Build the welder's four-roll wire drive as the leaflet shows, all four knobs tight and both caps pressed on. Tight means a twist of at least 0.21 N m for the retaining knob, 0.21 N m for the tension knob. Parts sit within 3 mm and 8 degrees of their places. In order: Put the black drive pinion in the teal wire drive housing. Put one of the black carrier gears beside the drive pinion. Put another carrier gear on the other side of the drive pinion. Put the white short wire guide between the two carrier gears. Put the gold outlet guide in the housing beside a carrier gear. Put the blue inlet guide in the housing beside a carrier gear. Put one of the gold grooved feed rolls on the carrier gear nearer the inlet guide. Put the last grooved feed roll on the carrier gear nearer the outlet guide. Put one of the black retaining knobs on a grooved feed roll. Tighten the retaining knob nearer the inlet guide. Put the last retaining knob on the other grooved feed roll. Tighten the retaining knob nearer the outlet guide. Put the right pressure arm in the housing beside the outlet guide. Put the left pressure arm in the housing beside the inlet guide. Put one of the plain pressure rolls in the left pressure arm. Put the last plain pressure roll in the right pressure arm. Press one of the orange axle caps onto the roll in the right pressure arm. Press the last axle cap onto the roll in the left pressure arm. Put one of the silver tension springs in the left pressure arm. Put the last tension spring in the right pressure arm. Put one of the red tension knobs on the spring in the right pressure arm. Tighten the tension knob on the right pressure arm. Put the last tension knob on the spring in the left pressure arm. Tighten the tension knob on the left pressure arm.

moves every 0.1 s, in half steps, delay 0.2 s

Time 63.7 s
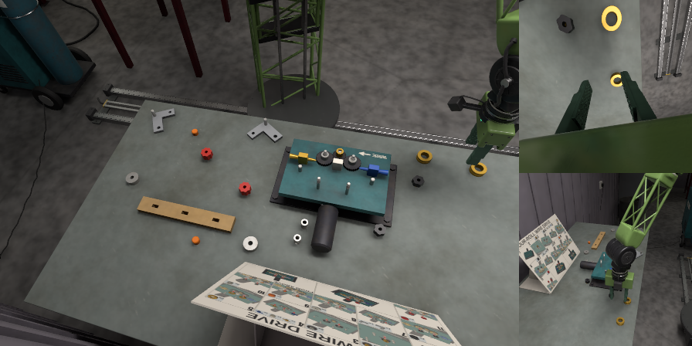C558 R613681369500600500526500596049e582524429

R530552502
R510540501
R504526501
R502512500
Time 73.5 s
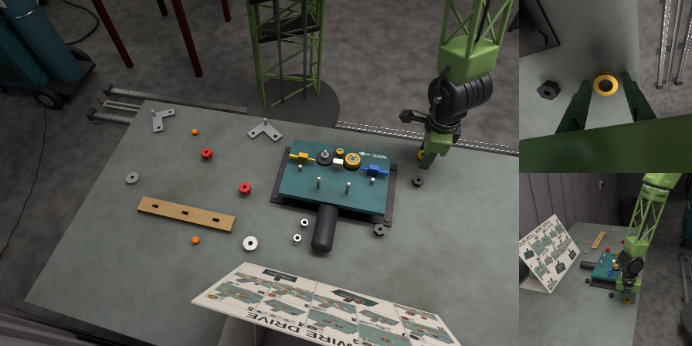C558 R591702382500600500527500596049e574531420

hold
R500500500500500500475
hold
hold
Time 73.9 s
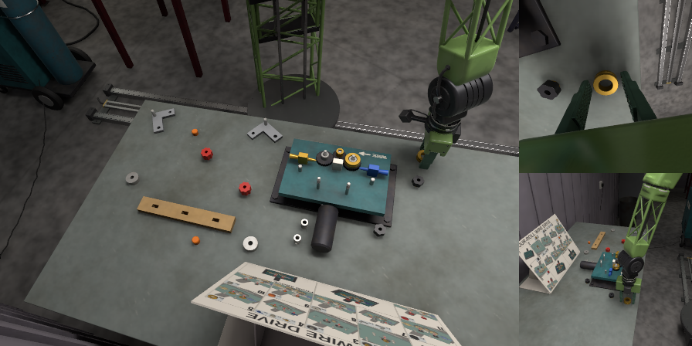C558 R591702382500600500527500596049e574531420

hold
hold
hold
hold
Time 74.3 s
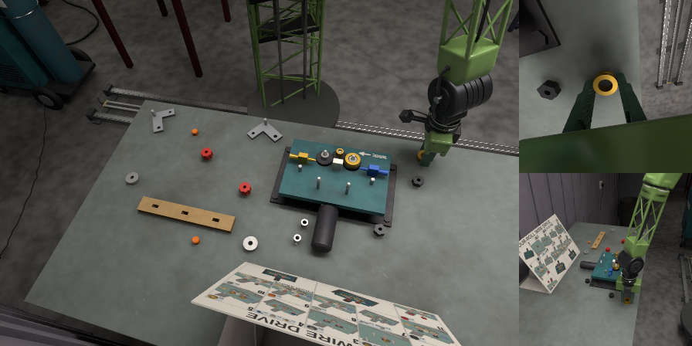C558 R591702382500600500527500596036e574531420

hold
R498476500
R496448499
R486420500
R474408498
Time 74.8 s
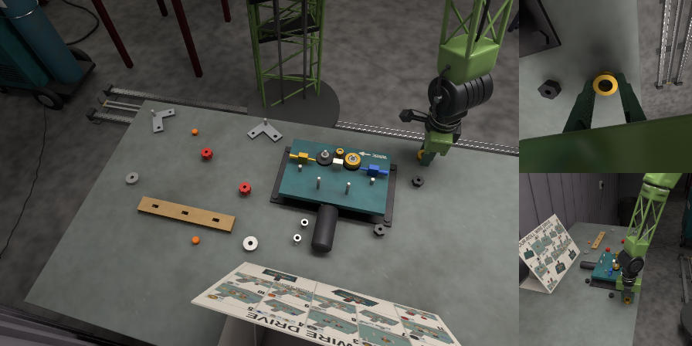C558 R591698381500600500527500596036e573527423

R452408495
R430422494
R410446491
R400468490
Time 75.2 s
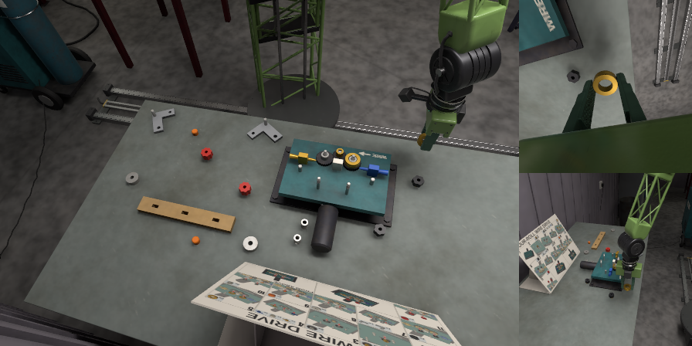C558 R582679381501600500527500596036e562511429

R392486489
R391496489
R390500491
R390502491
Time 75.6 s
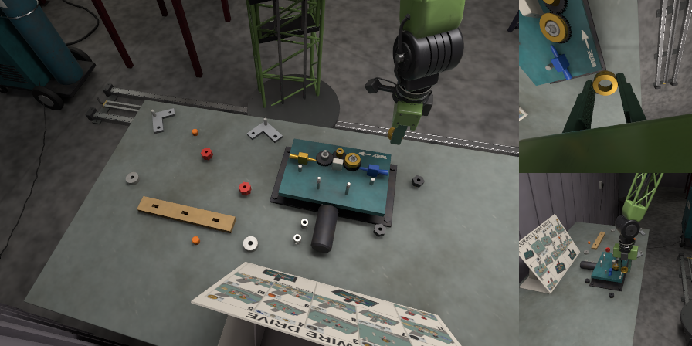C558 R560673379501600500527500596036e544506428

R394504489
R400508490
R418516493
R438524495
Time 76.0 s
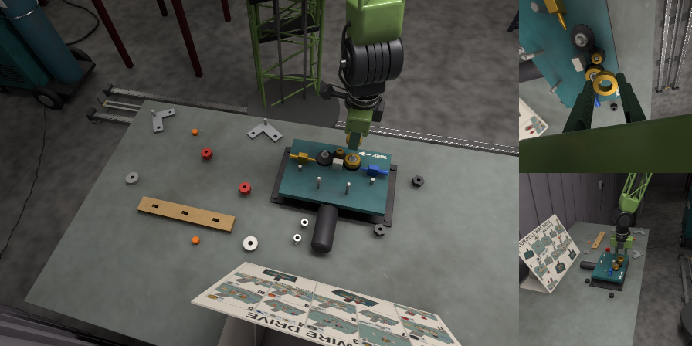C558 R536673376501600500527500596036e527506425

R466532497
R490534499
R500522498
hold
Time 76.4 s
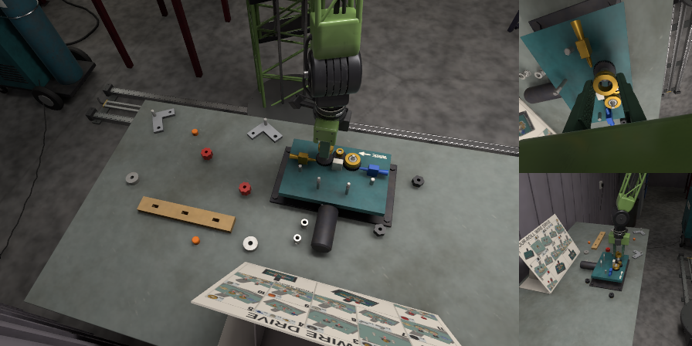C558 R524679376501600500527500596036e521511421

hold
hold
R502502500
R502504502
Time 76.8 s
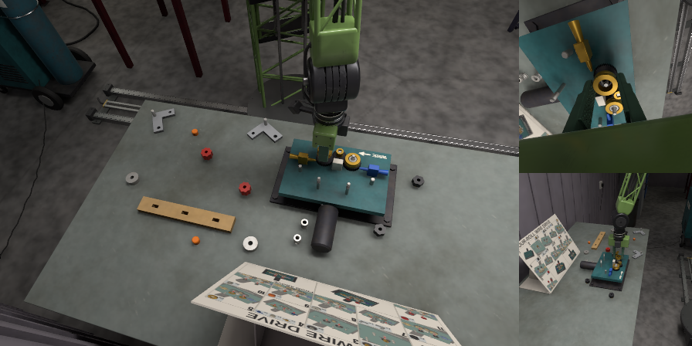C558 R524681375500600500527500596036e521512420

R502506502
R500506500
hold
hold
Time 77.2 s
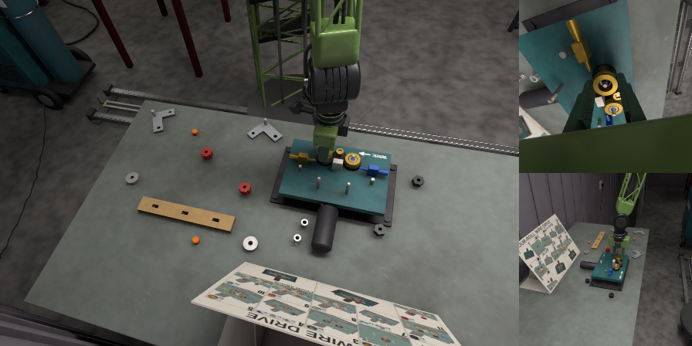C558 R525682376500600500527500596036e522512420

R500502498
R501502496
hold
R502502500
R504500503
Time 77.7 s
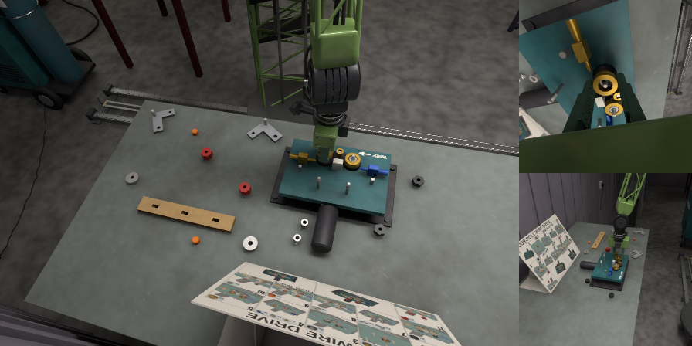C558 R525683375500600500527500596036e522513420

R501500504
R499500504
R497500504500500500500
R496500501
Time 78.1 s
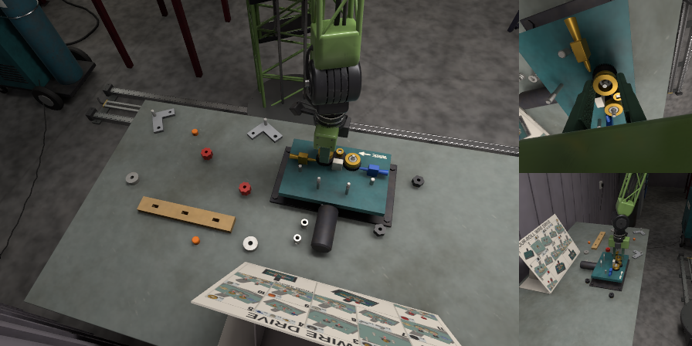C558 R525683376500600500527500596036e522513420

hold
R498498500
R498498498
R500500498
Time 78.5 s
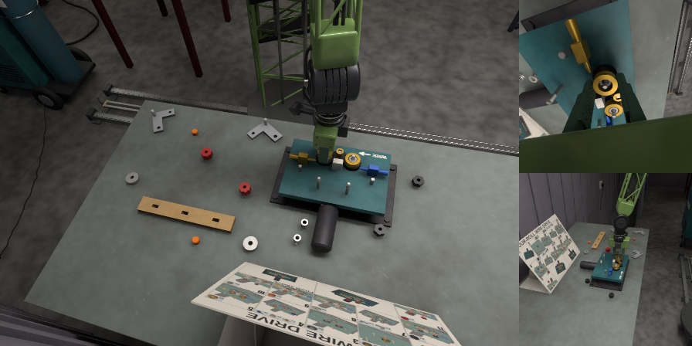C558 R524683376500600500526500596036e522513420

R502502500
hold
hold
hold
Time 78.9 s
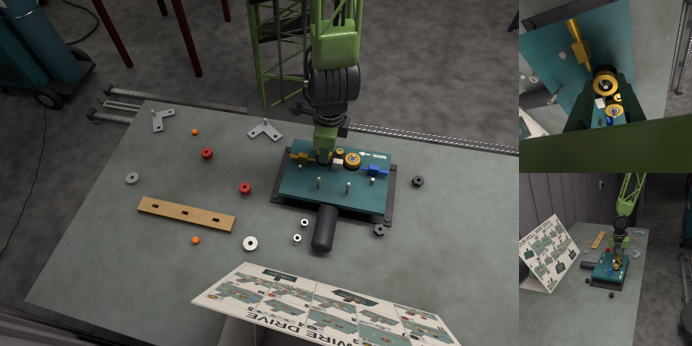C558 R525683375500600500527500596036e522513419

R500504500
R500510500
R502512500
R502512500
hold
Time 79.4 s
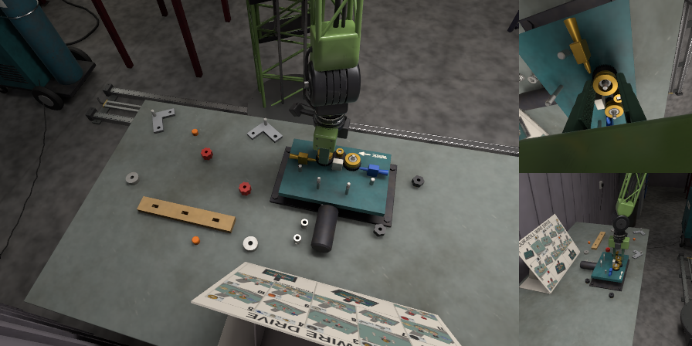C558 R525685375500600500527500596036e522514419

hold
hold
R500500500500500500510
R500500500500500500506
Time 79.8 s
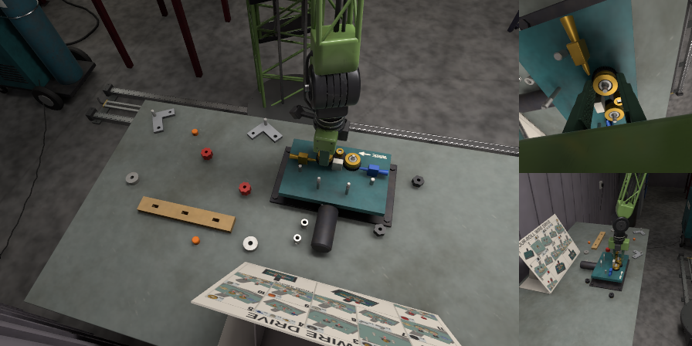C558 R525686375500600500527500596036e522515418

hold
hold
hold
hold
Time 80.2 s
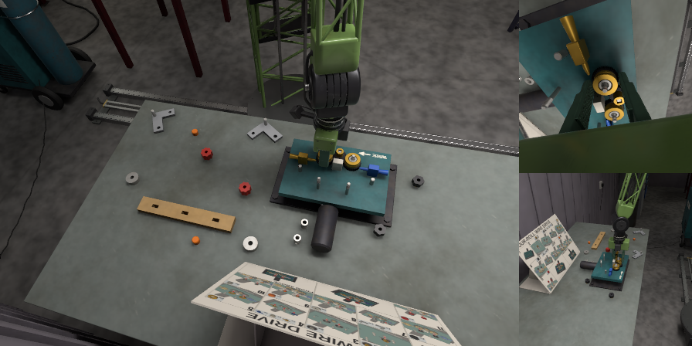C558 R525686375500600500527500596042e522515418

R500484500
R503464496500496500500
R518442472500476500500
R534436442500454500500
R549454424500436500500
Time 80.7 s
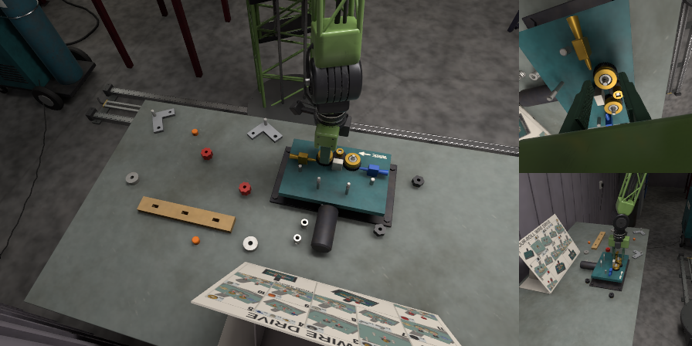C558 R526678373500600500519500598042e523510422

R557476413500422500500
R557492411500418500500
R552502416500418500500
R550510418498418500500
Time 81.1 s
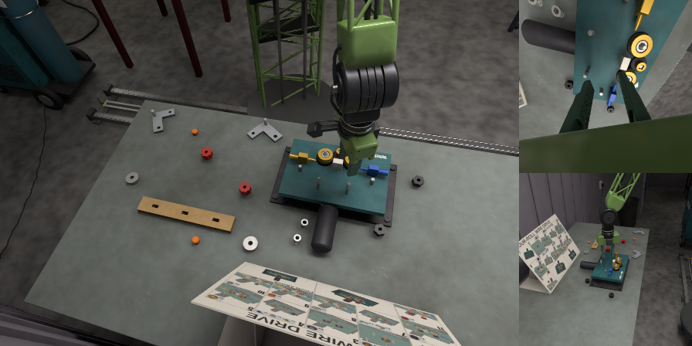C558 R538671355500600500463500593042e530513420

R550524420498418500500
R547546426500420500500
R539564437500428500500
R526572459498444500500
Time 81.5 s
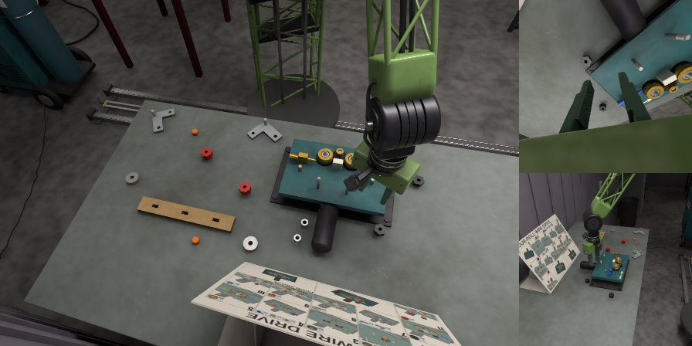C558 R549677337500600501415499553042e537527412

R513566480498460500500
R505550491498476500500
R503534496498488498500
R500516500
